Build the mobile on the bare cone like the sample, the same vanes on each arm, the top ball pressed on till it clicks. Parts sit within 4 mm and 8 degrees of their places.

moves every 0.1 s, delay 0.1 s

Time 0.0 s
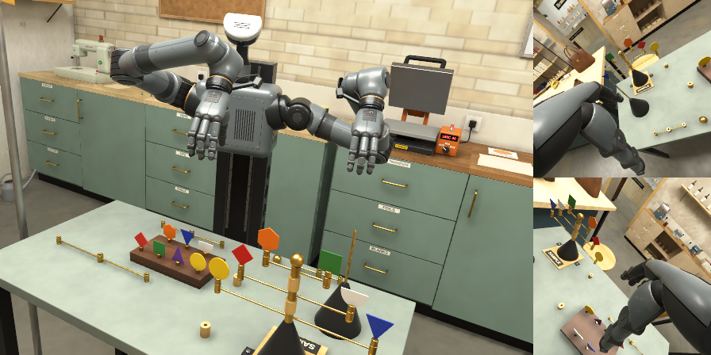C521 R476574493501600500480500402096t517487622i529606624m506607625r482607621e403540560 L566579507500600501520499598096t517513622i529394623m506393625r482393621e603591589

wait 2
Lr501511501
Lr504542495
Lr505563468
Lr504552450
Lr501525456
hold
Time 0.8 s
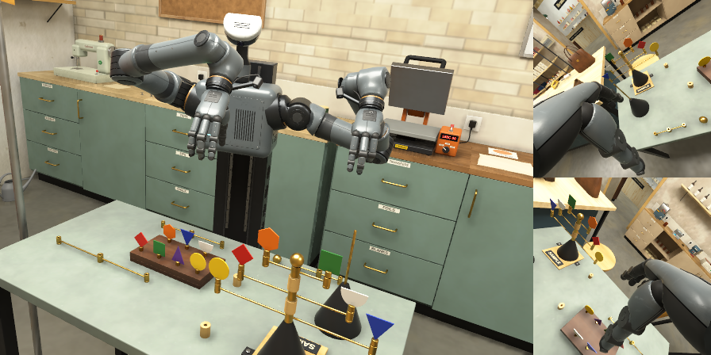C521 R476573493501600500480500402096t517487622i529606624m506607625r482607621e403540560 L566579507500600501520499598096t517513622i529394623m506393625r487456592e603591589

Lr500501493
Lr500499495
hold
Rr501490501
Rr504458495
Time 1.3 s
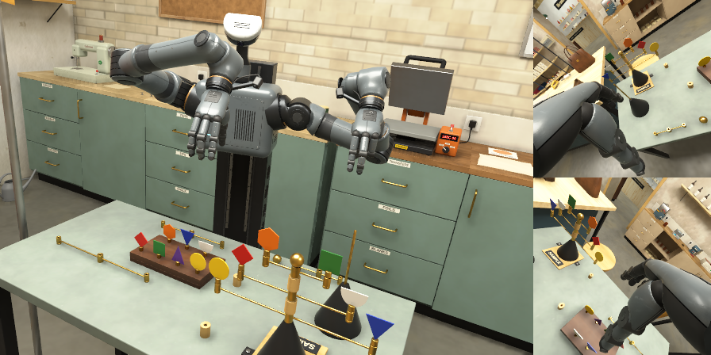C521 R476574493501600500480500402096t517487622i529606624m506607625r482607621e403540560 L566579507500600501520499598096t517513622i529394623m506393625r487460567e603591589

Rr505437468
Rr504448448
Rr501476454
Rr500496476
Rr500500492
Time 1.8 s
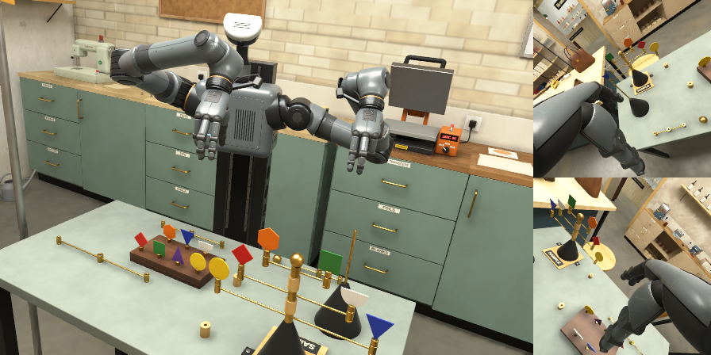C521 R476574493501600500480500402096t517487622i529606624m506607625r487540571e403540560 L566579507500600501520499598096t517513622i529394623m506393625r487460567e603591589

Lm500501500
Rt500506502i499494501m500494500 L495507497t500494502i499506501m500506500
Rt500511502i499489501m500488500 L486519492t500489502i499511501m500512500
Rt500512502i499489501m500488500 L477529487500501500500t500488502i499511501m500512500
Rt500512500i499488500m500488500 L471536484t500488500i499512500m500512500
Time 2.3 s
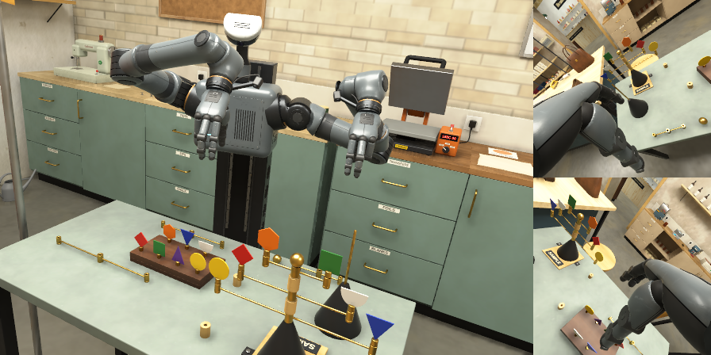C521 R476573493501600500480500402092t517492623i528599625m506601625r487540567e403540560 L563583505500600501520499598092t517508623i528401625m506399625r487460567e603591589

Rt500510500i499488500m500488500 L466538483500501500500t500490499i499512500m500512500
Rt500509500i499489500m500488500 L463538485t500491499i499511500m500512500
Rt500511500i499490500m500488500 L460535487499501500500t500489500i499511500m500512500
Rt500509500i500495500m500495500 L457533489499502501500t500487500i499512500m500512500
Rt500502500i500500499m500499500 L454530491t500488500i500505500m500505500
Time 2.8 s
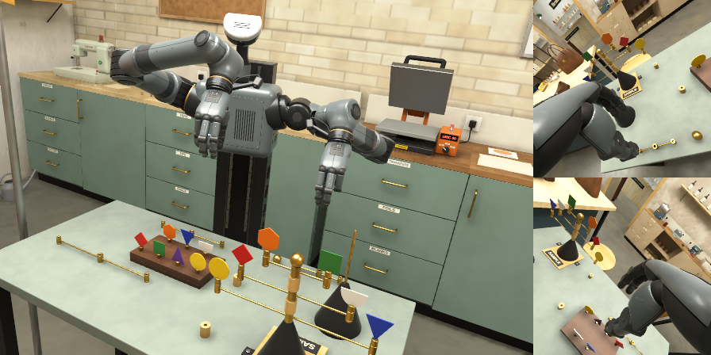C521 R476574493500600500480500402057t517509624i527582625m506582625r487540567e403540560 L545602497500600502522498598057t517491623i527418625m506418625r487460567e602590585

Rt500509499i499493499m500493499r500500498 L453527493499501501500t500497500i500505500m500505500
Rt500500499i500498500m500498500r500500499 L451524495499501500500t500498500
Rt500507499i500496500m500496499 L450521497499502500500t500499500
Rt500498500i500502500m500502500r500500501 L448518499t501486497i499508498m500507498r500500498
L447516501500502501500t500499500i500501500m500501500r500501500
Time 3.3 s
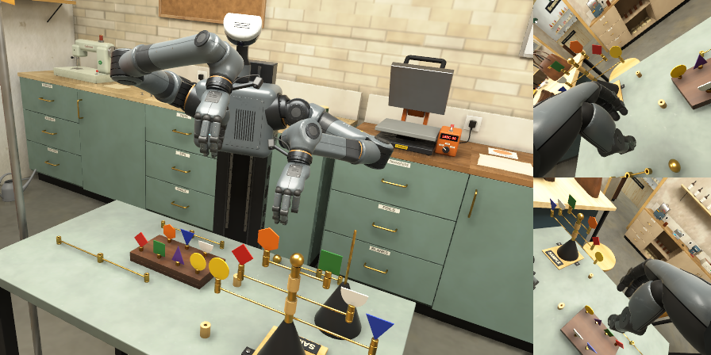C521 R476574493500600500480500402044t517516623i526577624m506577624r487540566e403540560 L519617494501600501525499597038t517481624i526427625m506427625r487460567e596591571

L447513502t500501500i500498500m500499500r500500501
Rt500499500 L447511504500502501500t499505501r500500501
L446510505i500498500
L445508506499502500500
L446506506499502500500
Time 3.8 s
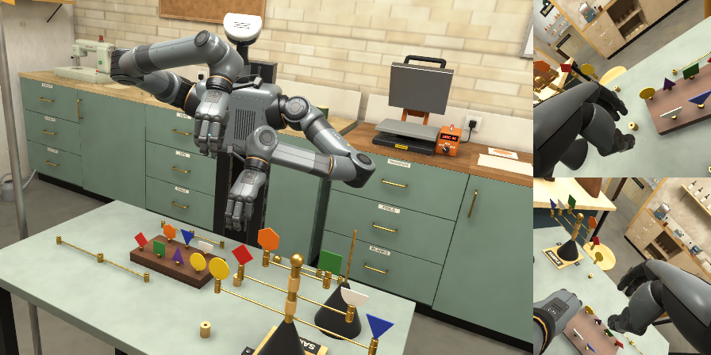C521 R476574493500600500480500402046t517516623i526578624m506578624r487540567e403540560 L487625496500600501528499596036t517479623i526427625m506427624r487460567e573603551

L447505506500502501500
L446505507500502501500
L446504507500502500500
L446504507500502500500
L446504506499503501500e456496487
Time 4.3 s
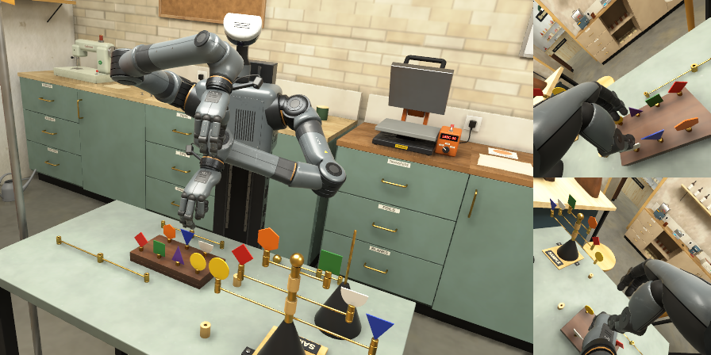C521 R476574493500600500480500402046t517516623i526578624m506578624r487540567e403540560 L460627499500600501531499595036t517479623i526427625m506427624r487460567e553606542

L446505504499503501500
L447506502500503501500
L447510499500503500500
L448515495500504500500
L454521488499504501500
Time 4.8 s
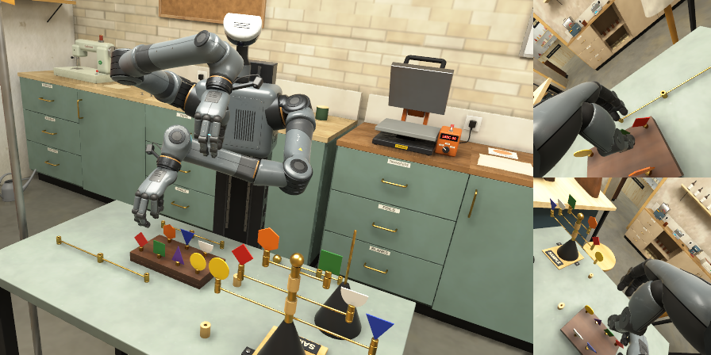C521 R476574493500600500480500402046t517516623i526578624m506578624r487540567e403540560 L431631501501600501536499593036t517479623i526427625m506427624r487460567e528604538

L461528480499504501500
L473529477500504501500
L485526478500503502500
L494518485499502502500e493498501
L499508493
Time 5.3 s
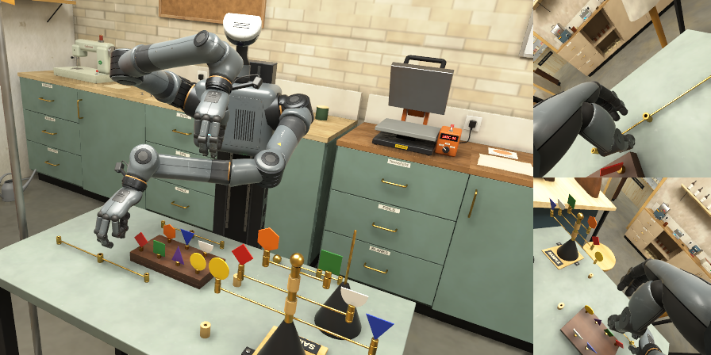C521 R476574493501600500480500402046t517516623i526578624m506578624r487540567e403540560 L412644492501600501543499590036t517479623i526427625m506427624r487460567e510602541

hold
hold
L499501500
L493505501
L485510504500501500500
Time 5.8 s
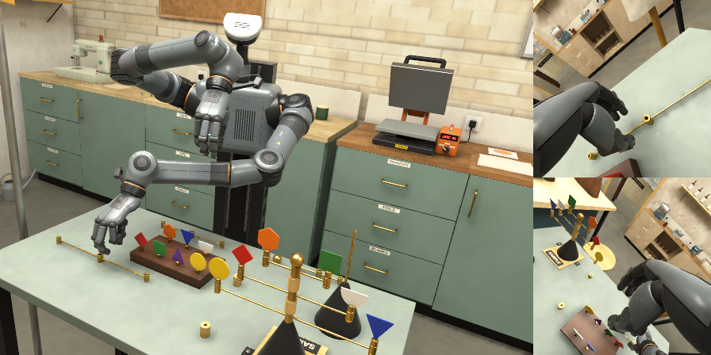C521 R476574493501600500480500402046t517516623i526578624m506578624r487540567e403540560 L411647491500600500543500590036t517479623i526427625m506427624r487460567e509601541

L482514505
L484517505500501500500
L489518503
L494517502
L498510501
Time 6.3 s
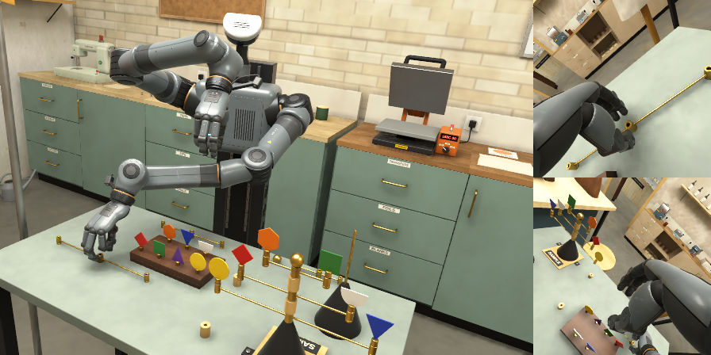C521 R476574493501600500480500402046t517516623i526578624m506578624r487540567e403540560 L404655493500600500545500590036t517479623i526427625m506427624r487460567e500602546

hold
hold
Lt500497500i500502500m500502500
Lt500495500i500505500m500505500
hold
Lt500496500i500505500m500505500
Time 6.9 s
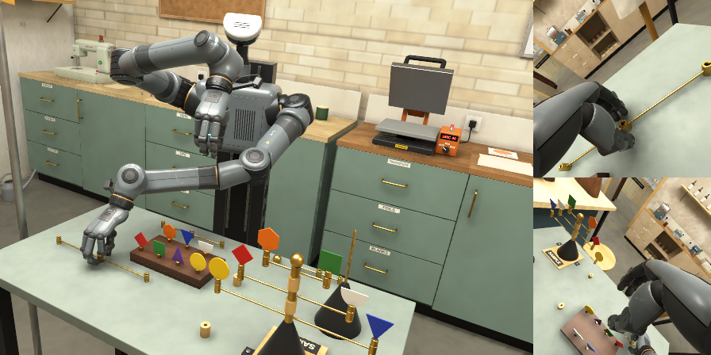C521 R476574493501600500480500402046t517516623i526578624m506578624r487540567e403540560 L403657493500600500545500590032t517477623i526429625m506429624r487460567e500602546

Lt500497500i500505500m500505500
Lt500497500i500505500
Lt500497500i500505500m500505500
Lt500497500i500505500m500505500
Lt500496500i500505500m500505500
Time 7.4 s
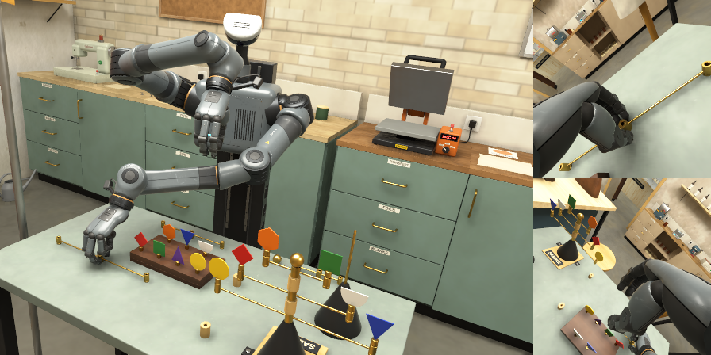C521 R476574493501600500480500402046t517516623i526578624m506578624r487540567e403540560 L403657493500600500545500590018t517471623i525437625m506437624r487460567e500602546

Lt500496500i500505500m500505500
Lt500496500i500505500m500505500
Lt500501500i500501500m500505500
Lm500505500
Lt500498499i500503499m500500499
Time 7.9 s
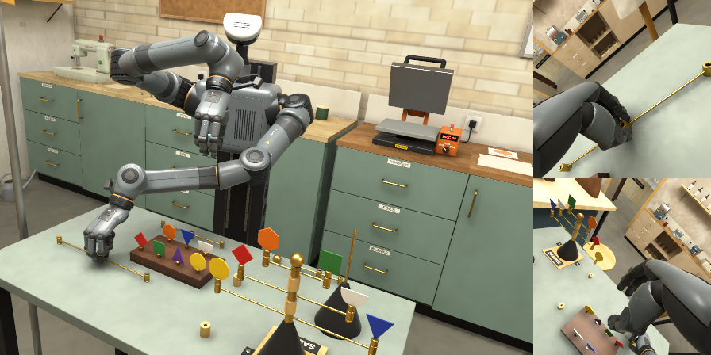C521 R476574493501600500480500402046t517516623i526578624m506578624r487540567e403540560 L403657493500600500545500590010t517470624i525441625m506444625r487460567e500602546

Lt501492499i500505499m500500499r500500499
Lt501490498i500506498m500502498r500500497
L500498501t500494499i500504499m500502499
L499487501r500500497
L499477501t501494498i500505498m500502499r500500497
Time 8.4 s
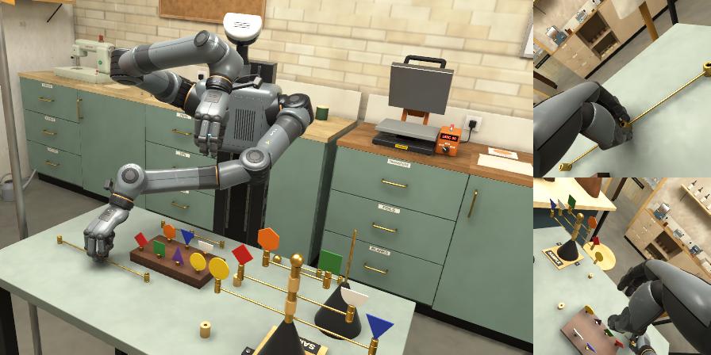C521 R476574493501600500480500402046t517516623i526578624m506578624r487540567e403540560 L403656493500600500545500590008t517468624i524442625m506445624r487460564e500602546

Re500491504 L499482501t501493498m500503499r500500497
Re501480509 L500493501t501492498i500506498r500500497
Re502475511 Lt501491498r500500497
Re503476511 Lt502490497m500503498
Re505477511 Lt502490497i499507498m500504498r500499498
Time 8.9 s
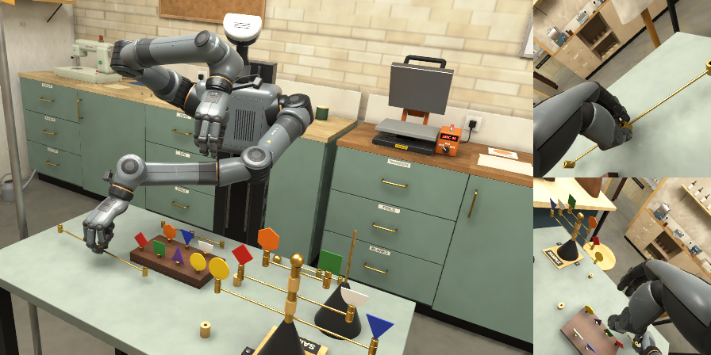C521 R476574493500600500480500402046t517516623i526578624m506578624r487540567e403534563 L403650493500600500545500590008t516468623i524442625m506445624r487460560e501601545

R505500502499500499500e505482509 L497491506r500499498
R516502506497499496500e505491504 L491474517
R529501511495498493500e507496501 L495462525
R539493517493498491500 L510459528m500503499r500499499e516496489
R547490518492498491500 L528463524e529500487
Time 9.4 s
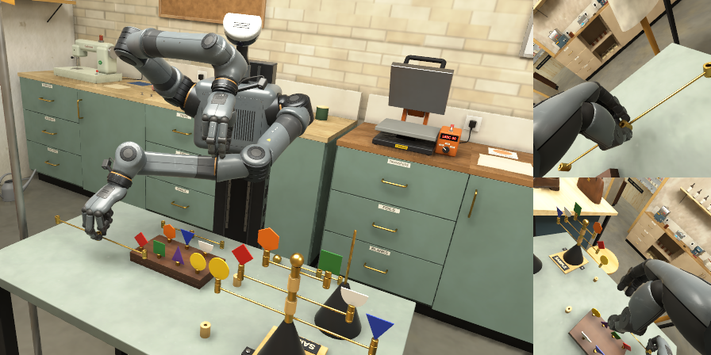C521 R485574496508600495481496402046t517516623i526578624m506578624r487540567e408525566 L401639501500600500545500589007t517468623i524442625m506446624r487459557e504599542

R552498514492498491500 L541469518e537505488
R551511508493498490500 L549475513e542508491
R546523501493498491500 L552480508e544508493
R541531497493498492500 L553484505e545507496
R538537495494498492500 L554486504e546507500
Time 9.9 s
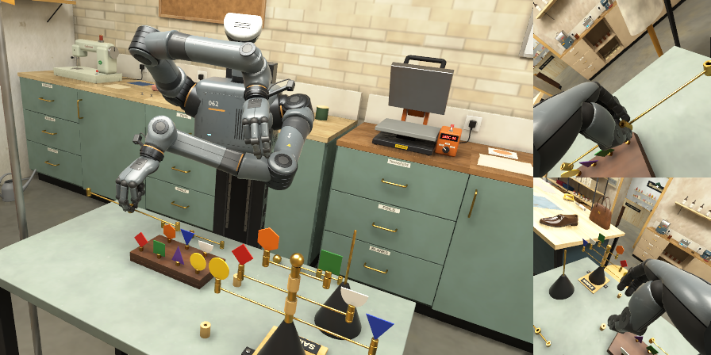C521 R509577500523596483483486402046t517516623i526578624m506578624r487540567e418525564 L422625509499600499545501590007t517467623i524442625m506445624r487458557e521602538

R535539493495498492500 L555487502e546505503
R533542492495498493500 L556488500e547503505
R529540492495499494500 L554490499
R523534493496499495500 L554490497
R516522495497500497500e519511498 L555490496
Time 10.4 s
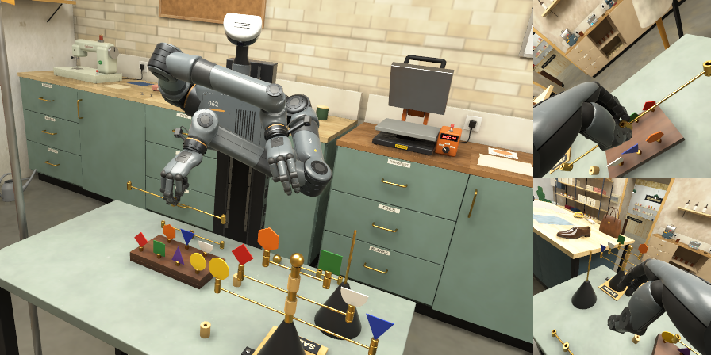C521 R529598496536590475484479403046t517516623i526578624m506578624r487540567e433535558 L451618509499600499545501590007t517467623i524442625m506445624r487458557e547605540

R499499501500500500500 L500499501500500500500
R494491503
hold
L497501499
hold
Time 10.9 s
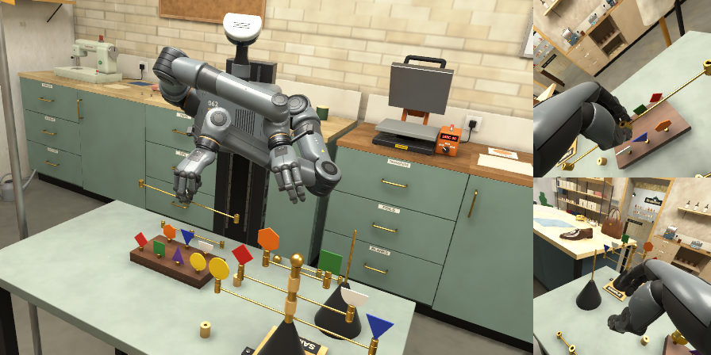C521 R530601496538589474484479404046t517516623i526578624m506578624r487540567e435537558 L456616509499600499545501590007t517467623i524442625m506445624r487458557e551605541

hold
R498491499 Li499508497m500502499r500499500
R493477497
R491463494500499499500
R492453493500498499500
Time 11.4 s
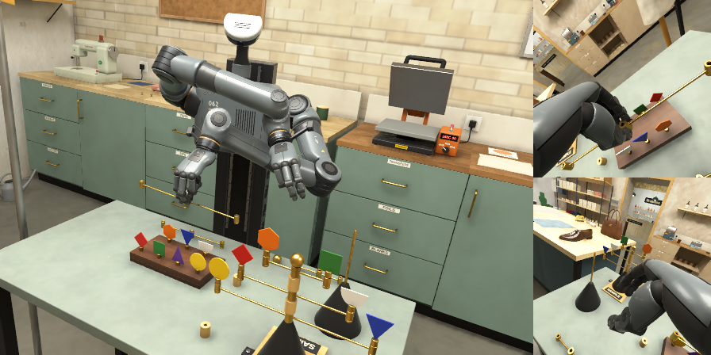C521 R530597495538589474484478404046t517516623i526578624m506578624r487540567e434535558 L456617509499600499545501590007t517468623i524443625m506445624r486457557e551605541

R491448493500498499500
R489447493
R484448494500499499500 L509500498
R479451496501498499500 L523500495
R472454499501498499500 L538499492
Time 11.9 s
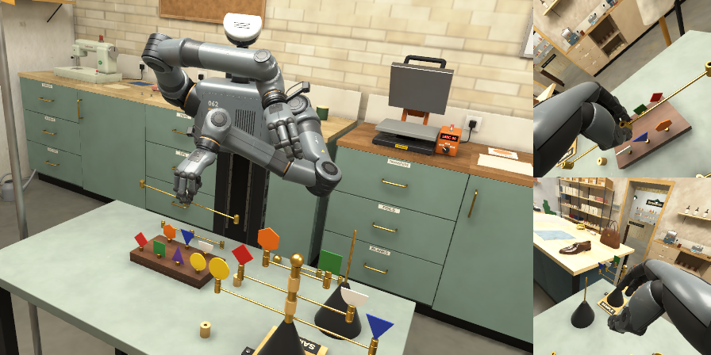C521 R523567491540588475487479403046t517516623i526578624m506578624r487540567e423527562 L459617508499600500545501590007t517468623i524443625m506445624r486457557e556605543

R466459503500498499500 L548499490
R460466507500498498500 L553500489
R455472510 L554500488
R452479512501498499500 L553498487
R450483514501497499500 L553496486e538487528
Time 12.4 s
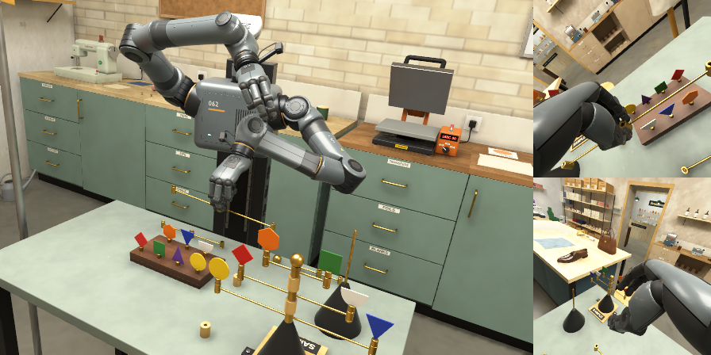C521 R502547494543587477490479403046t517516623i526578624m506578624r487540567e401524570 L486617502498600499545501590007t517468623i524443625m506445624r486457557e578604556

R449492517501498499500 L553494485
R450501521501498499500 L552491484
R454514523501498499500 L550487482
R460525524501497499500 L548483480500500499500
R466535524501497499500 L546479477
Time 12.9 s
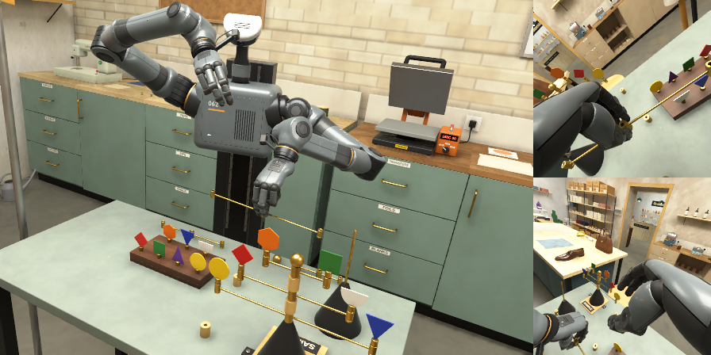C521 R478546504546586478493479402046t517516623i526578624m506578624r487540567e381528581 L512613494498600500545501589007t517468623i524443625m506445624r486457557e591597567

R472541524501498499500 L545476476
R478538522501498499500 L542473475500499499500
R483530518 L540470474
R490519511 L538469473
R497508504 L538471473
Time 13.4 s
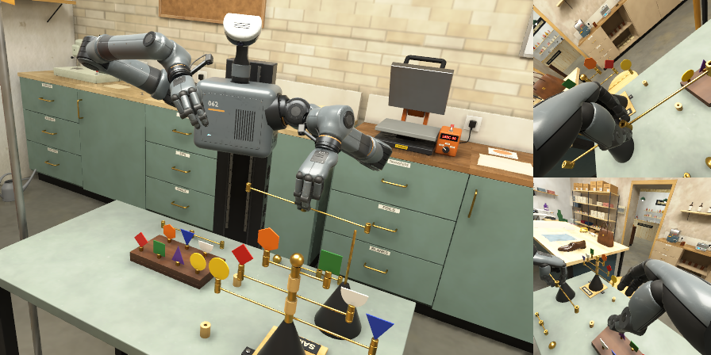C521 R464565516548585480496480402046t517516623i526578624m506578624r487540567e366537596 L535599480499600500544501590007t517468623i524443625m506445624r486457557e595590568

R500502500 L537476470
L534482466
L529490462
L525498460
R499500500500500499500 L520503463t501490498i499509497m500501500
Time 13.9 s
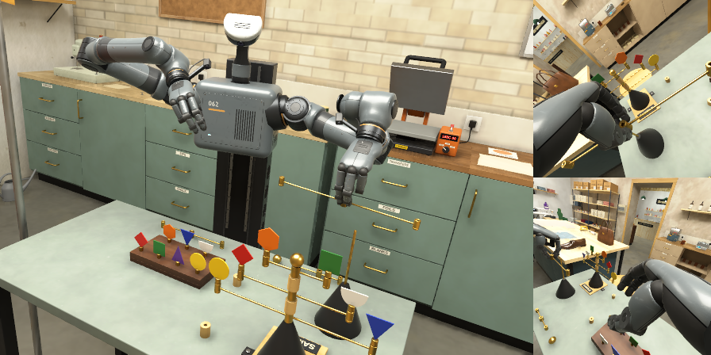C521 R463567517548586481496480402046t517516623i526578624m506578624r487540567e365538597 L555588461499600500545500590007t517468623i524443625m506445624r486457557e588581556

L515505468
L509505478499499499500
L503503491
hold
hold
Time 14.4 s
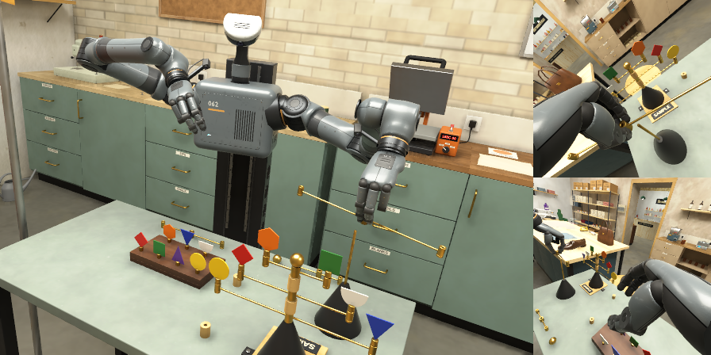C521 R463567517549585481496480402046t517516623i526578624m506578624r487540567e365538597 L561591449499600500544500590008t516468624i524443625m506444625r486457557e583580550

L499499500499499499500
L495503500497495498500
L490506502495491497500
L490508503495491497500
L493508502497493498500
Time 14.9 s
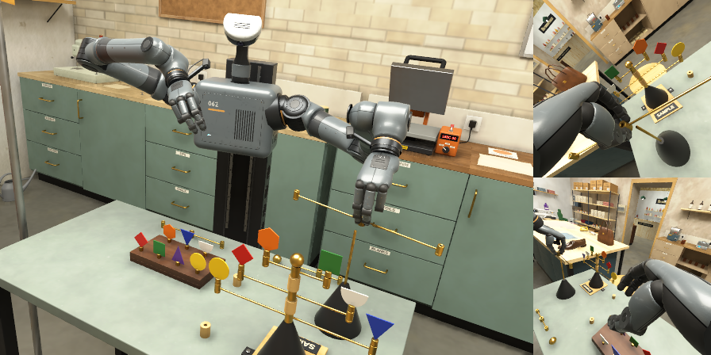C521 R463567517549585481496480402046t517516623i526578624m506578624r487540567e365538597 L558592449503600495536503593008t516468624i524443625m506444625r486457557e585583553

L497509501
L499508500
L500507500
L499505500t503490497i499508497m500503499
L499502501499500500500
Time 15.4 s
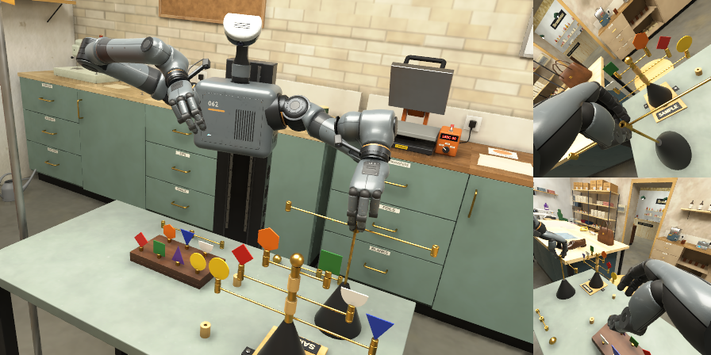C521 R463567517549585481496480402046t517516623i526578624m506578624r487540567e365538597 L557597449505600494532504595008t516468624i524443625m506444625r486457557e586585554

hold
hold
L500506500t503491497i499507497m500501499
L500513500501500501500t502492498i499506498
L501517500502500505500t502493498i500505498
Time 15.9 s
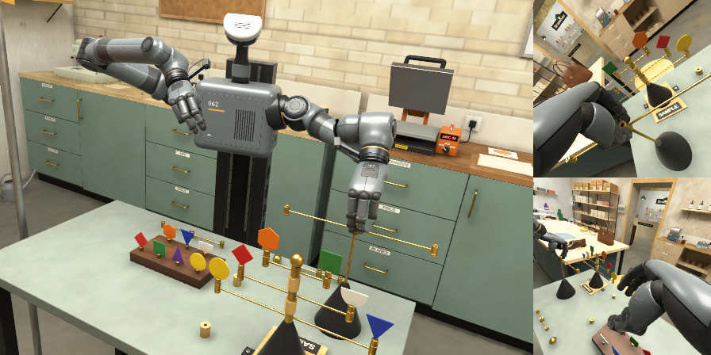C521 R463567517549585481496480402046t517516623i526578624m506578624r487540567e365538597 L557598449505600493532505595008t516468624i524443625m506445625r486457557e586586555

L502518499503501510500t502494499
L503519499505501514500t502495499r500501501
L503519499506501516500i500505499r500501502
L503520499505501517500i500504499
L503521499505501516500t501495499r500501502
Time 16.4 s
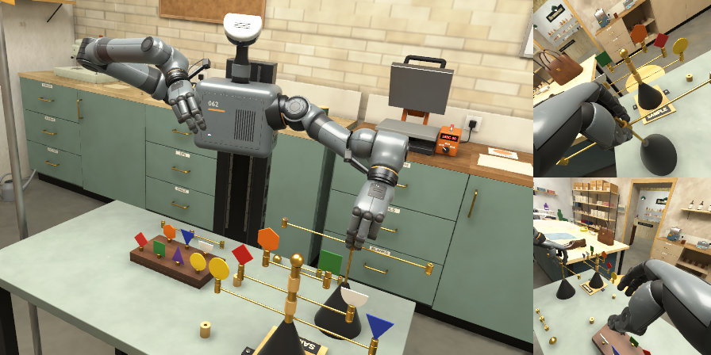C521 R463567517549585481496480402046t517516623i526578624m506578624r487540567e365538597 L558609449482598501532504595008t517468624i524443625m506445624r487458558e585591555

L502524499504500512500
L502526499503500508500r500500502
L501530500r500500501
L500529500
L500524500r500500501
